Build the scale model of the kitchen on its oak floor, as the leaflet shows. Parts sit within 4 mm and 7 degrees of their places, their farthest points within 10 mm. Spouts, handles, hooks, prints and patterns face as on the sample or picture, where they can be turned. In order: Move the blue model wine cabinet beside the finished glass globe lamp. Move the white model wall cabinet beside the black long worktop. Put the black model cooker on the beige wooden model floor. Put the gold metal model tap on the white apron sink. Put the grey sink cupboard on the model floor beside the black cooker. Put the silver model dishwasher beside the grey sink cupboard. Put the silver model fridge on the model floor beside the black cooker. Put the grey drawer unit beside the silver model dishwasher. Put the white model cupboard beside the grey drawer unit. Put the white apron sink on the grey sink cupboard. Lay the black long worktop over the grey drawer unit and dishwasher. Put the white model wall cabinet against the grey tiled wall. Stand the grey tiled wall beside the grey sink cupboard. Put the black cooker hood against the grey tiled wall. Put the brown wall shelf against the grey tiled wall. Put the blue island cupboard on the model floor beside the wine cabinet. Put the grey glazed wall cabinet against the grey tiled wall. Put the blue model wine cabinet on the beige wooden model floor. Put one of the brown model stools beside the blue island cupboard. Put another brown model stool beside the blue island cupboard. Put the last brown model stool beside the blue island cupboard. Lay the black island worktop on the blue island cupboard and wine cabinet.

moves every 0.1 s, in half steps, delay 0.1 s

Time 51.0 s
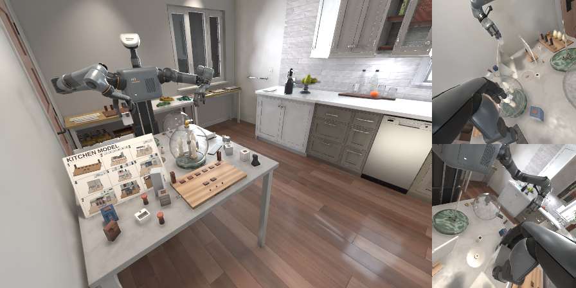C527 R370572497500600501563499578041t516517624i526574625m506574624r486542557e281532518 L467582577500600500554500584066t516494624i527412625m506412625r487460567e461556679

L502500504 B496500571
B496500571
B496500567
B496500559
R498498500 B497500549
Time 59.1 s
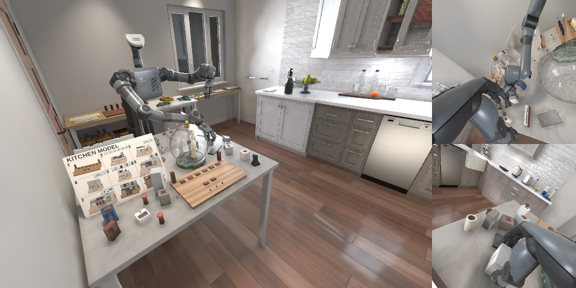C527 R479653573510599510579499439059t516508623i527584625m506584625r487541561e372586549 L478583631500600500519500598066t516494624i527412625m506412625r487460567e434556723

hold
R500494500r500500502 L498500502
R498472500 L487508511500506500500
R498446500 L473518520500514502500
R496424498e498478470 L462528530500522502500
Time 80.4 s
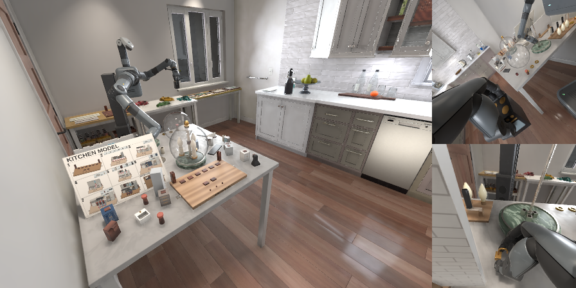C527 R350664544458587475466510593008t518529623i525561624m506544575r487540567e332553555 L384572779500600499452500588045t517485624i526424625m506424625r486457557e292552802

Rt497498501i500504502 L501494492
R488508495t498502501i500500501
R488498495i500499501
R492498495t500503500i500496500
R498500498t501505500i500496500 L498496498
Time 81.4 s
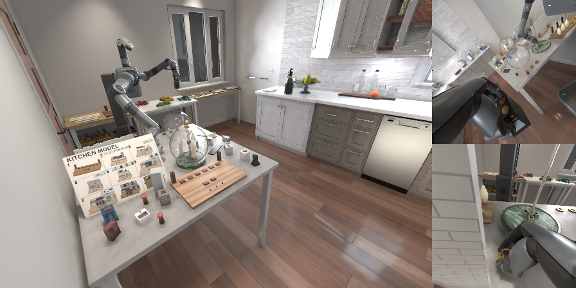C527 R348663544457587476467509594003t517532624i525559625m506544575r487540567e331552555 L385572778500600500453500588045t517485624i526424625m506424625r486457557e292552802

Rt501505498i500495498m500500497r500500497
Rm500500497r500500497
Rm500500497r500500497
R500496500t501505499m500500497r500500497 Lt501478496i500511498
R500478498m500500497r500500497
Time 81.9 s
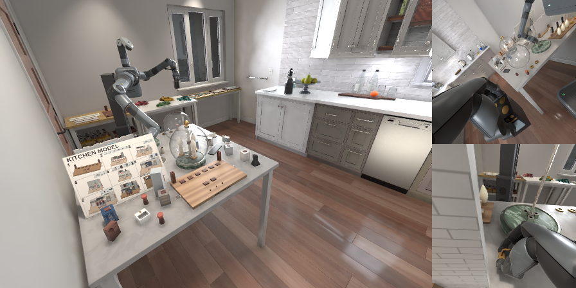C527 R348663544457587477467509594002t517533623i524558624m506544570r487540562e331552555 L385572778500600500452500588045t517485624i526424625m506424625r486457557e292552802

R506456498m500500497e508452494
R522438501502500498500
R542430505m500501498r500501499
R563430510502500498500t501507498i499494498m500501498
R577434515504500496500t501509498i499492498r500501499
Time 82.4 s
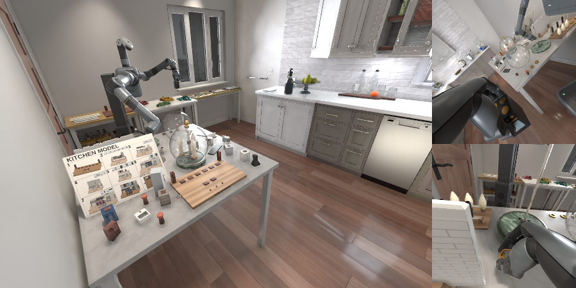C527 R353651544458588477467509594002t516533623i524558624m506544566r487540559e333541554 L384572778500600500452500588045t516485624i526424625m506424625r486457557e292552802

R583438519504500494500t502510497i499491497m500500499r500501499
R585442521504500494500t502511497i499489496m500500499r500501499e534480506
R586448525504500494500t503512496i499487495r500501499e539486508
R588450531504500494500t503511497i499489496r500501499e535494508
R584450535504500494500t503506499i500494498e535496508
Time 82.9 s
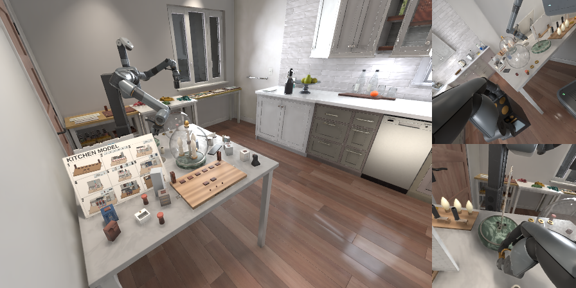C527 R376634550464591480467508594001t515534623i524557624m506545564r487542557e342533555 L384572778500600500452500588045t516485624i526424625m506424625r486457557e292552802

R584452537504500494500t503504499i500495498e531496510
R583454541506500494500e533504510
R581454547505500492500e533504510
R577454553503500492500m500500501r500500501
R574454557503500492500 L500498500
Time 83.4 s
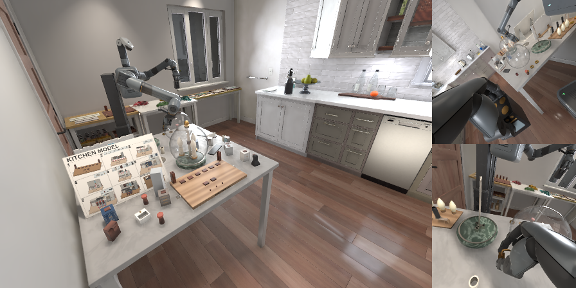C527 R400621561470594483467506594002t517533623i524558624m506545564r486543556e351533558 L385572778500600500452500588045t516485624i526424625m506424625r486457557e292552802

R570454562505500492500
R564454566505502492500
R561454570505502490500
R557456575505500490500t501507498
R551456581505500492500t501506499
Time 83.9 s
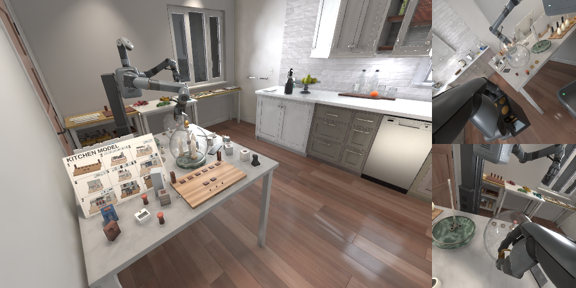C527 R419608579477596487468505595002t517533623i524558624m506545564r486543557e358537560 L385572778500600500452500588045t516485624i526424625m506424625r486457557e292552802

R545458583505500492500e527512512
R541458586505500492500e527506512
R536460590505500492500e527510514
R528460594505500490500t501506498e525516514
R522462595505500490500e523518515
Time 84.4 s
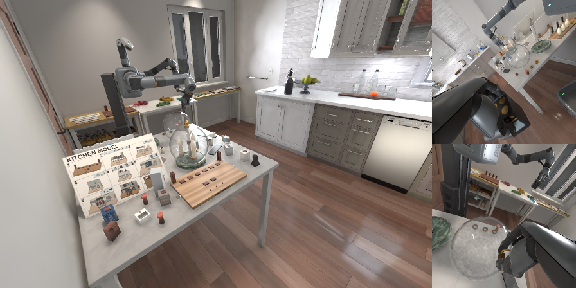C527 R432597603484598491468503595002t517533623i524558624m506545564r486543557e366541565 L385572778500600500452500588045t516485624i526424625m506424625r486457557e292552802

R516464595505500492500e525514516
R512464599505500492500m500500499
R506466600505500492500
R502470600505500492500
R496472600505500492500t502508498i499493497r500500499
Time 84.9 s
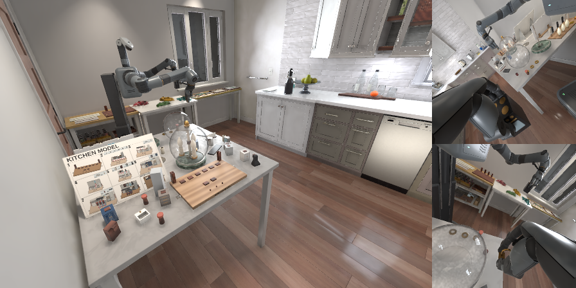C527 R436587630492600495467502595002t516533623i524558624m506545564r486543557e374545570 L385572778500600500452500588045t516485624i526424625m506424625r486457557e292552802

R492474603506502494500t502509498i499491497
R488480597506502494500t502511497i499490496
R485488587504500494500t503512496i499488495
R488498565504500496500t503513496i499487495
R491506543t503511497i499489496
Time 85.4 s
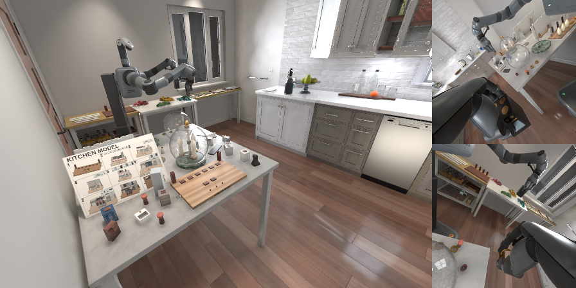C527 R434581657499600499468501595001t516534623i524557624m506545564r486543556e382550578 L385572778500600500452500588045t516485624i526424625m506424625r486457557e292552802

R493506520502500498500t503509497i499491497
Rt503504499i500495499
hold
R500500498t502505499
R502502496r500500501e498494496
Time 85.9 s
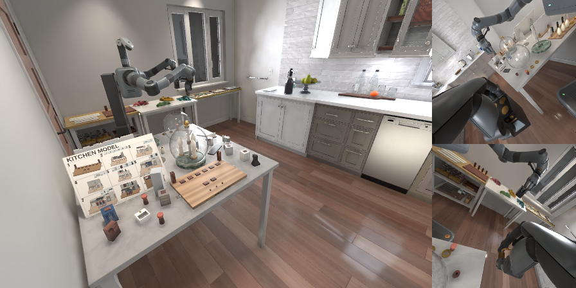C527 R433582663500600500468500595002t517533623i525558625m506545564r486543556e383552579 L385572778500600500452500588045t516485624i526424625m506424625r486457557e292552802

R509506479498498500500e496490492
R515512459498496502500
R520520437496494502500
R521524421494494502500
R522528408492494504500
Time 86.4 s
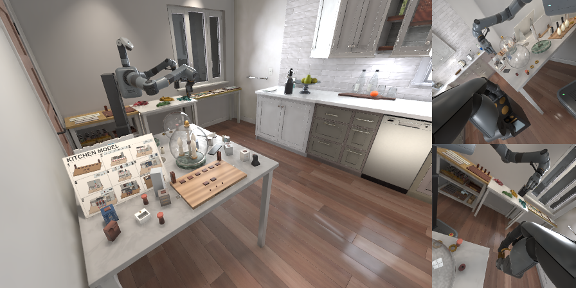C527 R436584655499600498465501594002t517533623i524558625m506545564r486543557e382550577 L385572778500600500452500588045t516485624i526424625m506424625r486457557e292552802

R518532405492492506500
R514534403492492504500t501506498i500494497m500500501
R512534401492492504500t501508498i499492497
R506536401492490504500t501506499i499494498m500500499r500500499
R498538404490490507500t502508498i500493498m500500499e487490489
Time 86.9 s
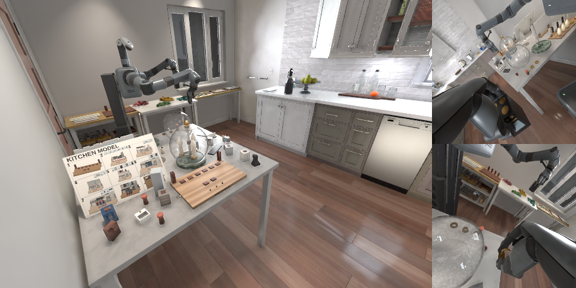C527 R441593628495600492459505591002t516533623i524558624m506545564r486543557e377549573 L385572778500600500452500588045t516485624i526424625m506424625r486457557e292552802

R492538404490490507500t502509497i499491496
R488540405490490507500t502511497i499489496
R480542405490490507500t502509497i499491496
R474542407490490507500t502510497i499490496
R468542412492490506500t503512496i499488495
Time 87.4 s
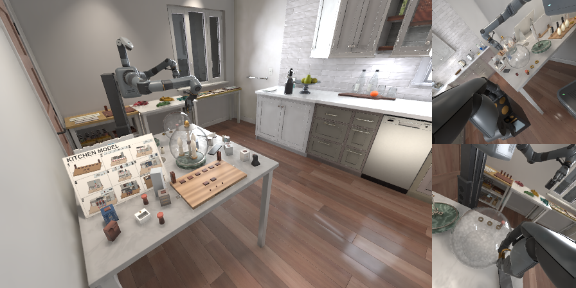C527 R438604601490598484450509586001t516534623i524558624m506545563r486543556e373548570 L385572778500600500452500588045t516485624i526424625m506424625r486457557e292552802

R460542412492490506500t503510497i499490496
R453542417490490507500t503505499i500495499
R447544421491490509500
R443544425493490508500t502506499i499493498e475484484
R438544432493492508500t501505499i499494498e475480484
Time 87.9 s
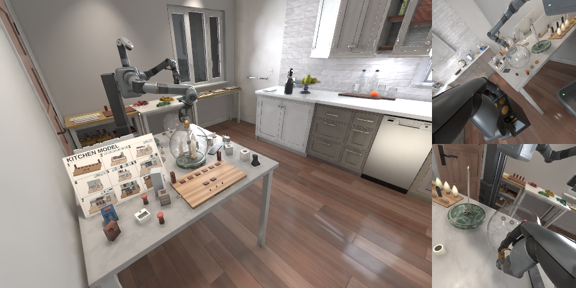C527 R427616577486596476441512580002t517533623i525558625m506545563r486543556e367546565 L385572778500600500452500588045t516485624i526424625m506424625r486457557e292552802

R432544436493492508500m500500501
R428544440492490506500r500500501
R424544445492490506500
R421544449493492508500t502507498i499493497
R417546455495492508500t502506498i500495498
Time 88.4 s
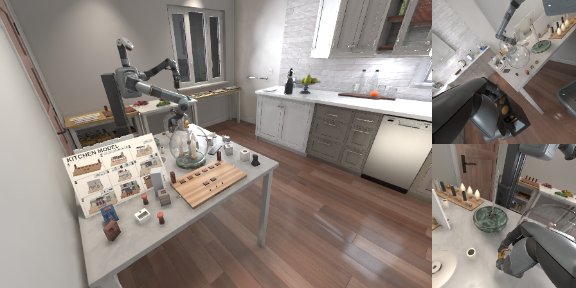C527 R408628559482593468434512574002t516533623i524558625m506545564r486543557e359540561 L385572778500600500452500588045t516485624i526424625m506424625r486457557e292552802

R415548459495492508500
R416548463494492506500
R414548467494494506500
R412550471494494506500t501507498i499493497
R416554477496494506500t501505499i499494498
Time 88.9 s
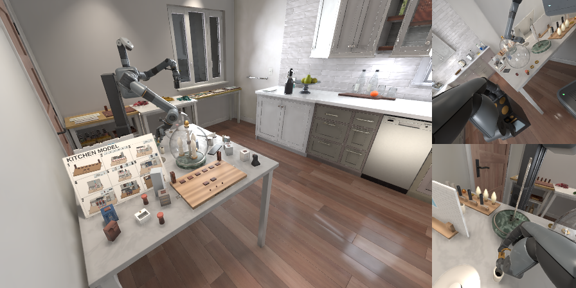C527 R384642548478589461428511568002t517533623i525558624m506545564r486543557e353536559 L385572778500600500452500588045t516485624i526424625m506424625r486457557e292552802

R427556483498496506500t502506499
R441554486498496504500t502505499e486526495 Le500498500
R461546492
R482534497498498500500t501507498i499493498
R492520499t501505498i499495498r500500499
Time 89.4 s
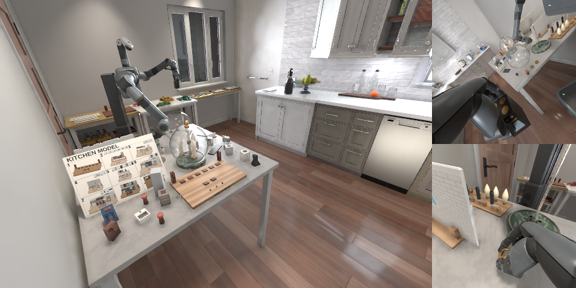C527 R366656543475588458425510565002t517533623i525558624m506545564r486543557e349542557 L385572778500600500452500588045t516485624i526424625m506424625r486457557e292552802

R498508500
Rt502505499
hold
hold
R500514500
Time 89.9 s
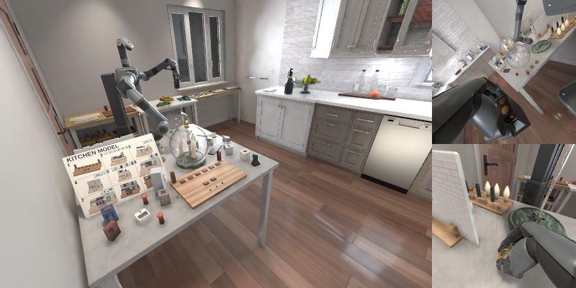C527 R365659543476587458424510565002t517533623i524558624m506545564r486543556e348544557 L385572778500600500452500588045t516485624i526424625m506424625r486457557e292552802

R498526500502500502500
R498526500
R500518500
R500512500 Lt503478496i500510498m499510498
R500510500t500506498i499494498r500500501
